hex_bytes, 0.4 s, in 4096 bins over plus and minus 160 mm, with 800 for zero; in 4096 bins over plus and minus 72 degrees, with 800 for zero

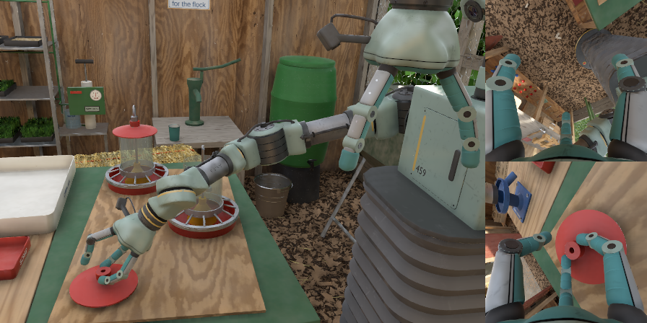R -285 553 717, -69 71 -17, 69 71 17, 43, tips 0 -34 146, 23 14 147, -24 14 147. L 183 149 442, 0 100 0, -15 0 99, 142, tips 0 82 147, 71 -41 147, -71 -41 147. Base. Camera 616, 2 37 93, 100 -5 0

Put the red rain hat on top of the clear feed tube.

800800800800800800D668008008007997BA7E78807BF7E8800800800800800800000800800800800800800800800800800800800
